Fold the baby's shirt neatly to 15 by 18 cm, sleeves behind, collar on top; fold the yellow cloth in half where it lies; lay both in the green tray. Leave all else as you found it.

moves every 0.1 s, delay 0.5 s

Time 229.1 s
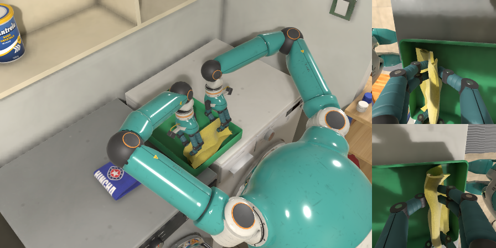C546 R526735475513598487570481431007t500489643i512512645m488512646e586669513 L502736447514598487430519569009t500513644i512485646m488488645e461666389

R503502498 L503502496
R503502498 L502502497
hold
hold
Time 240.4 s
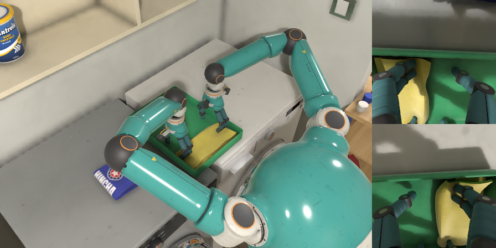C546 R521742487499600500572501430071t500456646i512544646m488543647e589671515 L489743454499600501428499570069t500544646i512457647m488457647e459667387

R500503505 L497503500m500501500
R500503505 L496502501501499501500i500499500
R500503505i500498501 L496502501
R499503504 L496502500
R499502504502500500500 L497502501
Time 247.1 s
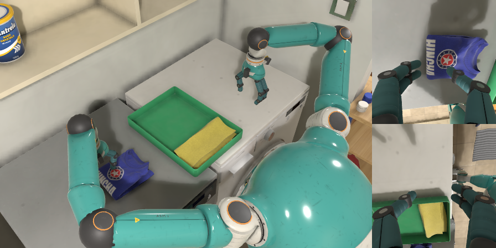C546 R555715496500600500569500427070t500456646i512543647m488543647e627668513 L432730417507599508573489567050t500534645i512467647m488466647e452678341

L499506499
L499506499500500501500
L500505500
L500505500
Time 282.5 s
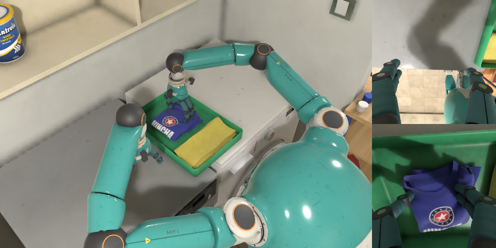C546 R489741500501600500572499431083t500451646i512549647m488553647e563679505 L465708400500600500571500571126t500575645i512426647m488426646e458672329

R500485500t500513499i500490500m500489500
R500485500t500495500i500504500m500497500
R500485500i500507500m500501500
R500488499
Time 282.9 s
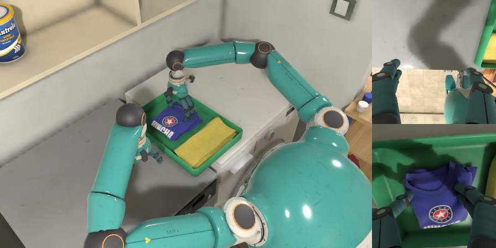C546 R489738500501600500572499430084t500450646i512549647m488554647e563677505 L465708400500600500571500571126t500575645i512426647m488426646e458671328

R500492499
R500495500
hold
hold
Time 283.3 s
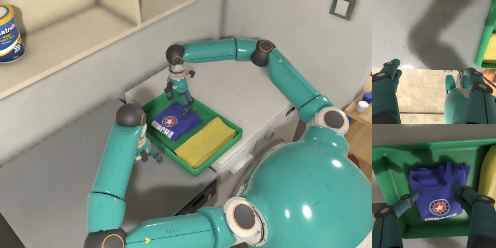C546 R489733500501600500572499430066t500461645i512541647m488546647e563675504 L465709400500600500571500571126t500575645i512426647m488426646e458671328

R500499500
R503494500t500498500i500502500m500502500
R508489500t500496500i500504500m500504500
R511485500e513488502
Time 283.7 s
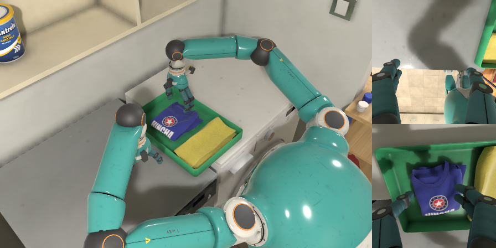C546 R489728500501600500572499430082t500450646i512549647m488549647e563673503 L465708400500600500571500571126t500575645i512426647m488426646e458671328

R514484499501500500500t500497500i500503500m500503500
R516483499t500497500i500504500m500504500
R519484499500500500500i500503500m500503500
R523487500t500496500i500505500m500505500
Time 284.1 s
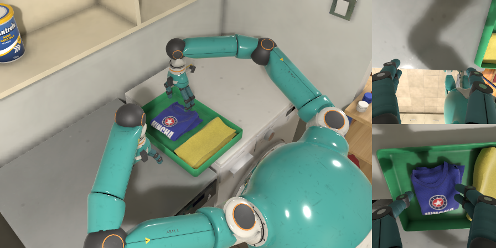C546 R490726500501600500572499430083t500449646i512550647m488550647e564673503 L464709400500600500571500571126t500575645i512426647m488426646e458671328

R526489501i500503500m500503500
R529491501500501500500t500495500i500505500m500505500
R532491502t500497500i500503500m500503500
R536492503t500494500i500505500m500505500e534494508
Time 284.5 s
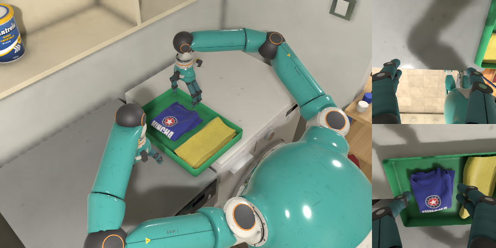C546 R496719500500600501572500430092t500445646i512554647m488554647e569668505 L465708400500600500571500571126t500575645i512426647m488426646e458671328

R537493503500501500500t500497500i500503500m500503500e536495507
R538494503t500494500i500506500m500506500e536497506
R538494502499501499500t500497500i500503500m500503500
R537495501499501499500t500495500i500505500m500505500
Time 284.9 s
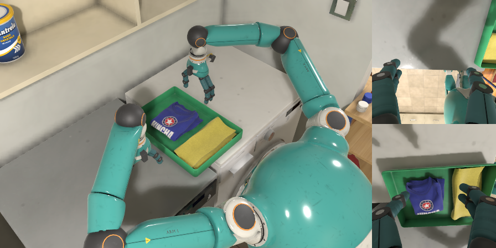C546 R507715500500600501571501430099t500441646i512558647m488558647e580665509 L465708400500600500571500571126t500575645i512426647m488426646e458671328

R535496500
R533497498t500496500i500505500m500505500
R531498497500501499500i500503500
R529498496t500496500i500503500m500503500
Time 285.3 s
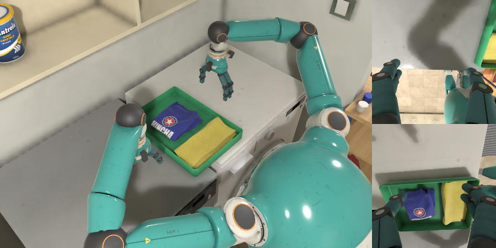C546 R523711502499600501570502429110t500436646i512563647m488563647e597663513 L465708400500600500571500571126t500575645i512426647m488426646e458672328

R527498496i500503500m500503500
R524498496500501500500t500497500
R521499496t500498500i500502500m500502500
R518500496
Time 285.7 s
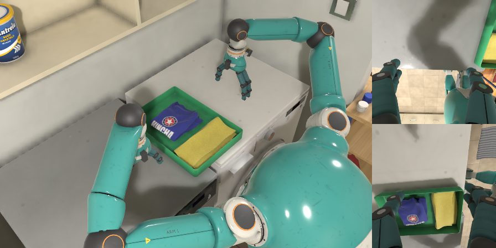C546 R541709501499600501570501428122t500430646i512569647m488569647e611665514 L465708400500600500571500571126t500575645i512426647m488426646e458672328

R514500497
R507500498
R502500499
R500500500
